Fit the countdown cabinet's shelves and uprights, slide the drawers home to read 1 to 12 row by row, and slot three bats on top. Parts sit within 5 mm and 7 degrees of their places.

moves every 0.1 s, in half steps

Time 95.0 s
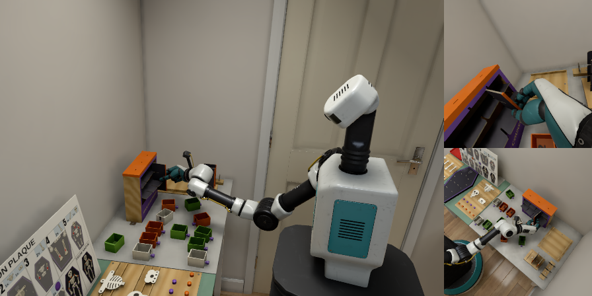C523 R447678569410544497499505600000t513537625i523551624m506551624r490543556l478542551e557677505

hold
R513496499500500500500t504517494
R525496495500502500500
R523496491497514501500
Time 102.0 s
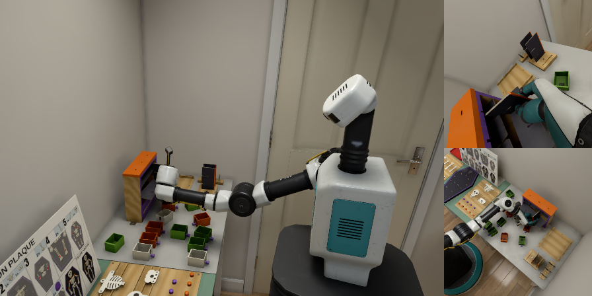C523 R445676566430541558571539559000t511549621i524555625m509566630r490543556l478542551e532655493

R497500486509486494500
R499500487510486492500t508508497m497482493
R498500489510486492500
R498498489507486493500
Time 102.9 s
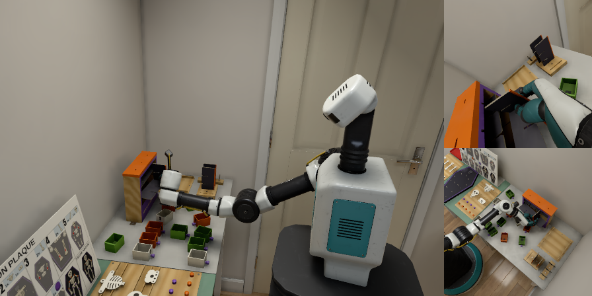C523 R445677565426540554566528570000t512550621i525556626m508566630r490543556l478542551e536660492

R496496492484500502500
R497494493481502504500
R497496493481502504500
R498496492479502506500
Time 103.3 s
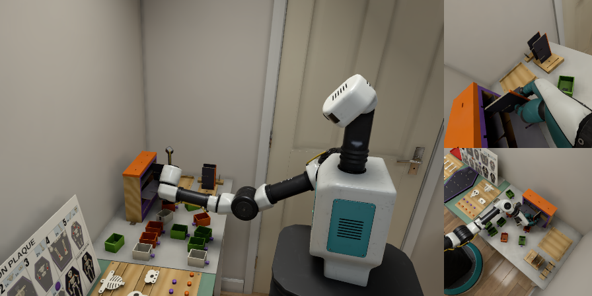C523 R445677566426544551567536565000t512549621i525556626m508566630r490543556l478542551e534658493

R497494493479502506500
R497494493479504506500
R497494493481504504500
hold
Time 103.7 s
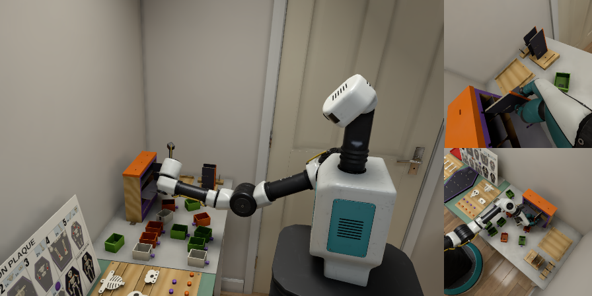C523 R445677567427548548568545558000t512549621i525556625m509566630r490543556l478542551e533656495

hold
hold
hold
R498494489498498503500
Rm497481492
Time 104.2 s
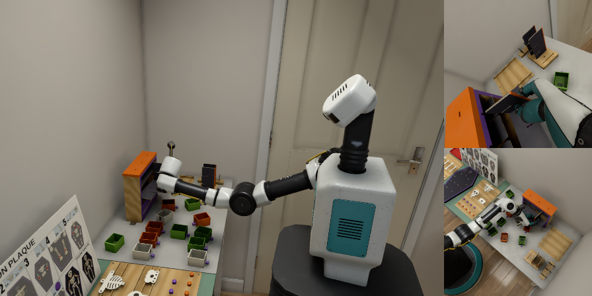C523 R445676567426548547567546558000t512549621i525556625m509566630r490543556l478542551e533655495

R498494489499498504500
R497494491499498504500
R497496491499498504500
hold
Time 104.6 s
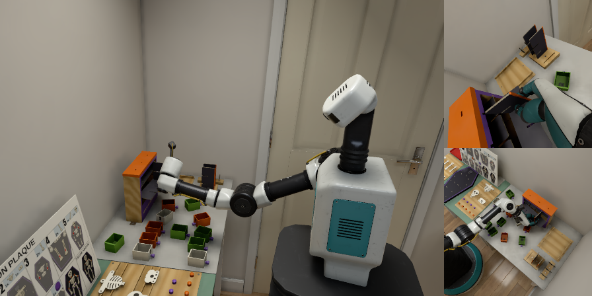C523 R444676567425546548566547559000t512549621i524556625m509566630r490543556l478542551e533656495

R499498490
hold
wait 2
R497496491
R496496492496496502500
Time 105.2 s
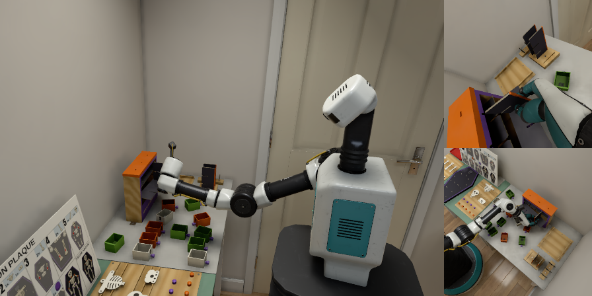C523 R445676567425546548566547559000t512549621i524556625m509566630r490543556l478542551e533657495

R494496494
R496498492497496501500
R496498492499496502500
R498496492
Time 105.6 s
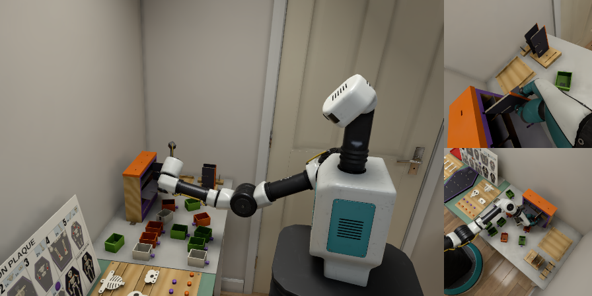C523 R444676567424546546565547560000t512549621i524555625m509565630r490543556l478542551e534657495

hold
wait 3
R497498493
hold
R497496493499498502500t508507497m497480491
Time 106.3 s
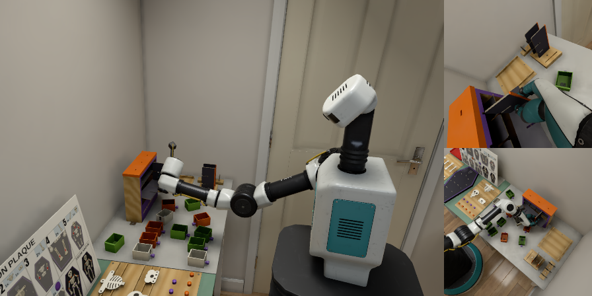C523 R444677567424546546565547560000t512549621i524555625m509565630r490543556l478542551e534657495

R496496495499496502500
R496496495
R496496495497496501500
R496496495497496501500
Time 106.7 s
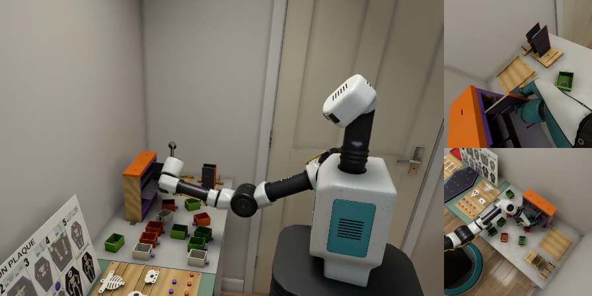C523 R444676567423546545564547561000t512548621i524555625m509565629r490543556l478542551e534657496

R496496495499496502500
hold
hold
R497496493
R500496493
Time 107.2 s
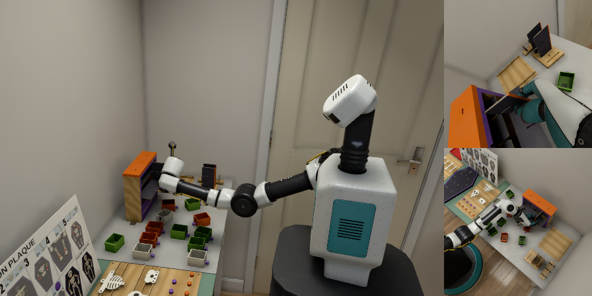C523 R444676567423546544563547562000t512548621i524555625m509564629r490543556l478542551e534657496

R500496493502498501500
hold
R497496493502498501500
Rm497482492
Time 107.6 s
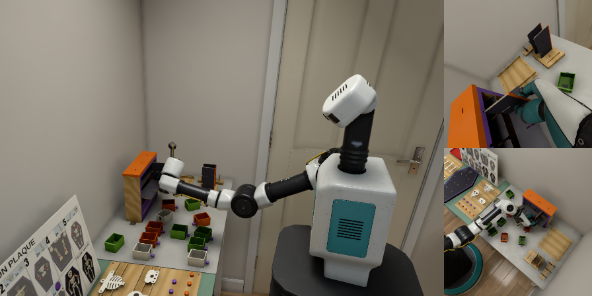C523 R444676567423546544563546563000t512548621i524555625m509564629r490543556l478542551e534658495

hold
hold
R499496494
hold
R502496494
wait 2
R499496494
hold
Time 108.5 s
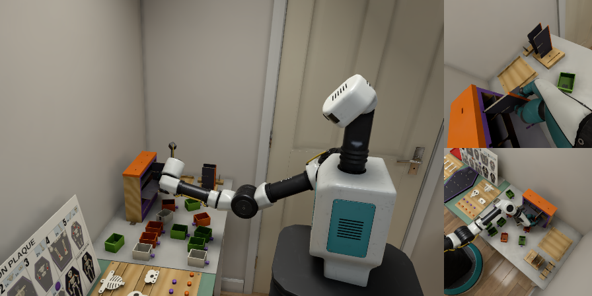C523 R444677567423546544563546563000t512548621i524555625m509564629r490543556l478542551e535658495

hold
R499496494502500501500
hold
R499498494504500501500
hold
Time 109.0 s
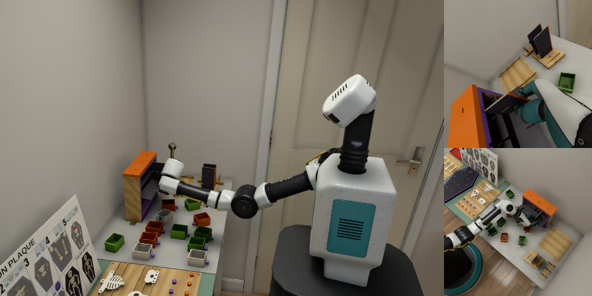C523 R444676567423545545563545563000t512548621i524555625m508564629r490543556l478542551e535658495

R501498496
R501496496500498500500
hold
hold
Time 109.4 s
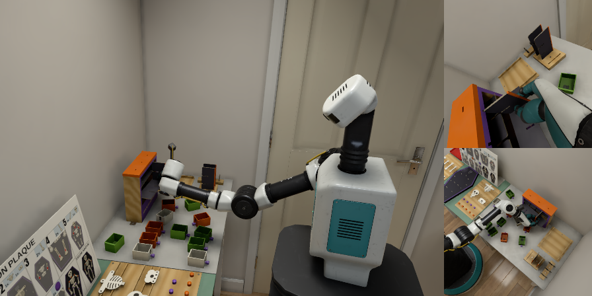C523 R444677567423544546563543564000t512548621i524555625m508564629r490543556l478542551e535658495

R501496496502500501500
R501498496503500502500
R501498498504500501500
R501498498504498501500
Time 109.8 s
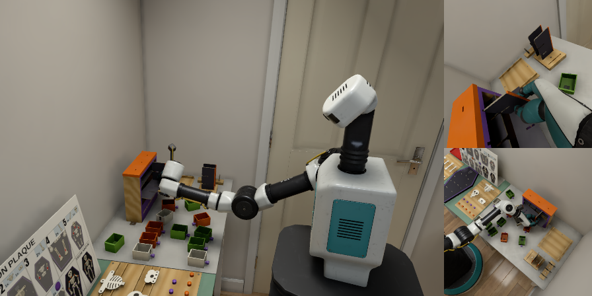C523 R444677567423543547563542565000t512547621i524555625m508563629r490543556l478542551e535659495

hold
hold
Rt507509497i499498500m497484493
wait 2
R499498497500500500500
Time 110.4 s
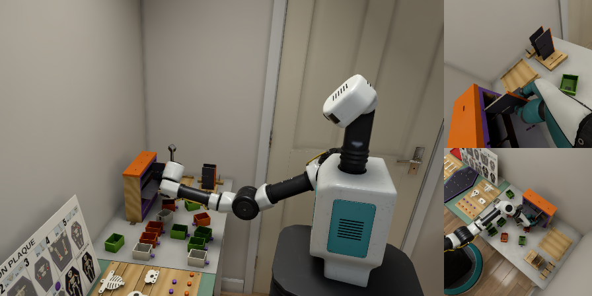C523 R444676568423543547563541566000t511547622i524555626m507563629r490543556l478542551e535659495

hold
R501498498502502501500
R501498498502502501500
R501498498502500501500m499485493
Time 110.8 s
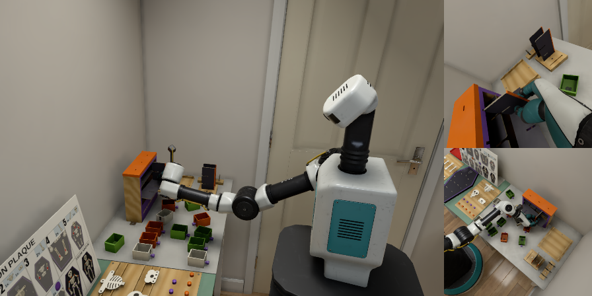C523 R444677568423542548563540567000t511547622i524554626m506563629r490543556l478542551e535659495

hold
R501498498500500500500
hold
hold
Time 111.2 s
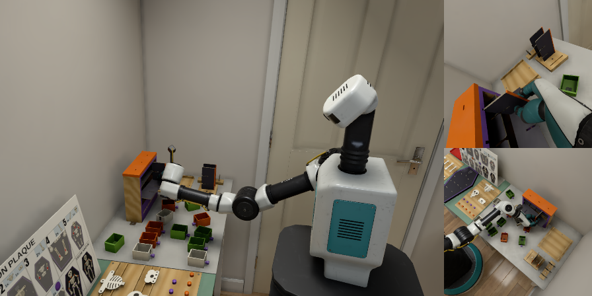C523 R444677568423542548563539567000t511547622i524554626m507562629r490543556l478542551e535659495

R501496498504496498500
R500496500509490494500
R500496500511486491500
R502496501511486491500
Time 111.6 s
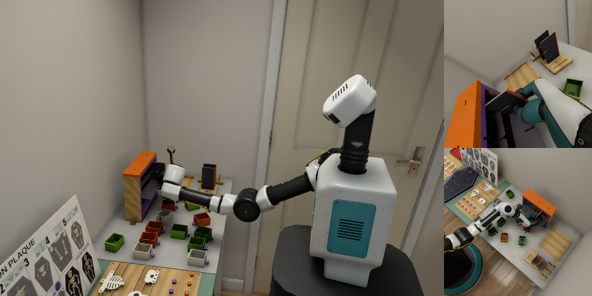C523 R444677568422543545560532573000t512546622i524555626m507562628r490543556l478542551e537661495

R502496501513488492500t507510496m499487494
R502496501512488493500
R503496499508492496500
hold
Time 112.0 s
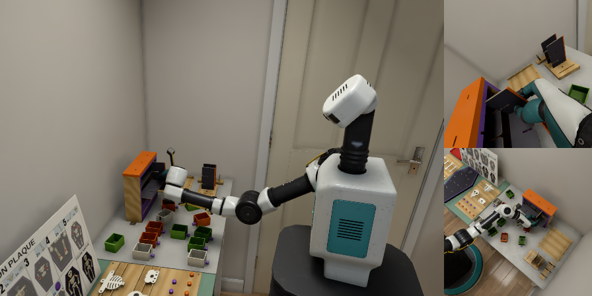C523 R444677568420543542556525579000t512547622i524556626m506562628r490543556l478542551e539664495

R501496498
hold
hold
R501496498503500499500t505510496i499496498m499488495
R501498498506500499500
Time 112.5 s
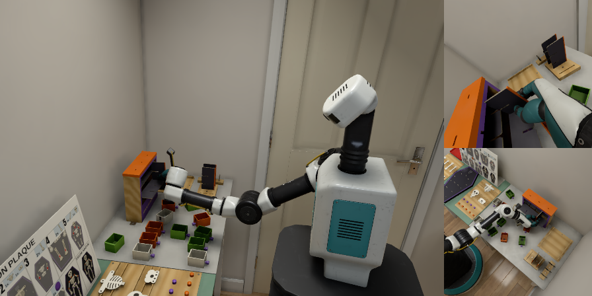C523 R444677568421543543556524579000t512547622i524555626m506562628r490543556l478542551e539664495

R501498498506500502500
R499498497506500506500
R499498497504500508500
R498498499503500507500
